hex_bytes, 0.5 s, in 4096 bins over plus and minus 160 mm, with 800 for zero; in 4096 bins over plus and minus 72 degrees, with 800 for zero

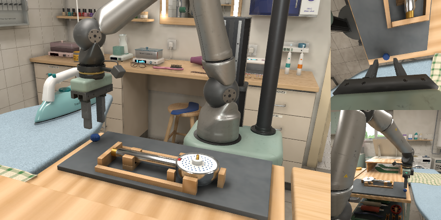R -182 291 736, 0 100 -1, -44 -1 -90, 43. Camera 1240, 1 33 94, 100 -2 0

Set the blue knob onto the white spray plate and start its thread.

80080A9C88008008009BD
